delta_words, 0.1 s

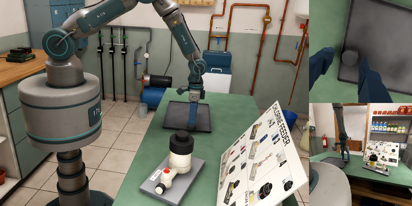R 197 533 1066, 1 100 0, 20 0 98, 57. Camera 1386, 1 40 92, 100 -3 0

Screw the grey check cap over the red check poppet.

R down 7 near 2
